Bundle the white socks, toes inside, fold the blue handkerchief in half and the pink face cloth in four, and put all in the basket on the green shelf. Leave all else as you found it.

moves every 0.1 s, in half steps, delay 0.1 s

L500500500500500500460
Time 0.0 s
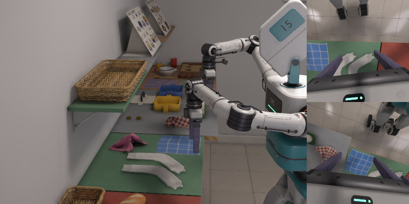C519 R564672735500600500503500400128e629607773 L538689642500600500503500400128e572633576

L517500501500500500460
L540500502500500500460
L555500501500500500460
L555500501500500500460
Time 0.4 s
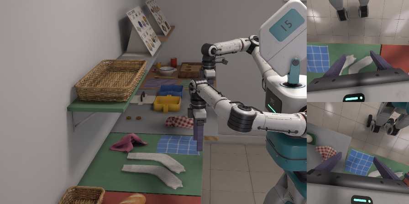C519 R564672735500600500503500400128e629607773 L545690642500600500503500400080e572633573

L540500502500500500460
L517500501499500498471
hold
hold
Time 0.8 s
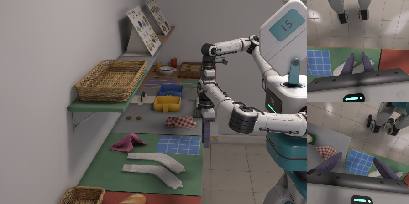C519 R564672735500600500503500400128e629607773 L550689642500600500503500400030e572633571

L500500500
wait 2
R500498500 L500498500
R500490500e500490500 L500490500e501486497
R500476500e500476500 L500476500e501472497
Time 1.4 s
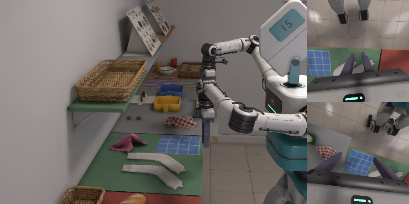C519 R564671735500600500503500400128e629606773 L550689642500600500503500400030e573632571

R500462500e500462500 L500462500e501462497
R500452500e499456498 L500452500e500456500
R500450500e501454497 L500450500e502454499
R500456500e500458500 L500456500e500458500
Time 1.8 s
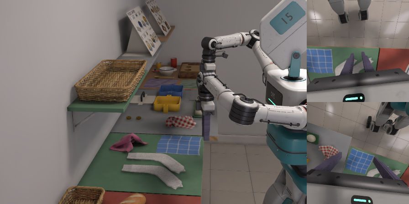C519 R564661735500600500503500400128e629597773 L550679642500600500503500400030e573622571

R500456500e500458500 L500456500e500458500
R500460500e500458500 L500460500e499458498
R500460500e500458500 L500460500e499458498
R500458500e500458500 L500460500e499458498
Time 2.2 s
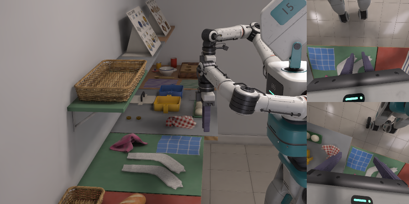C519 R564652735500600500503500400128e629588773 L550669642500600500503500400030e573613571

R500462500e498460501 L500462500e499460498
R500476500e499466503 L500474500e499468498
R500492500
hold
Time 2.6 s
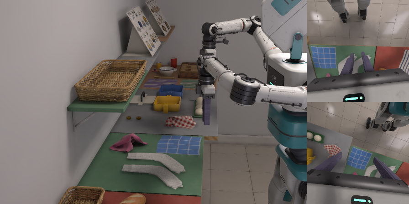C519 R564646735500600500503500400128e629581773 L550664642500600500503500400030e573606571

L500500500
hold
hold
B501500499
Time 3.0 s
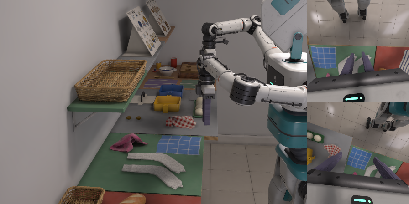C519 R564646735500600500503500400128e629581773 L550664642500600500503500400030e573607571

B504500490
B510500475
R499500503 L499500503 B517499460
B522499447
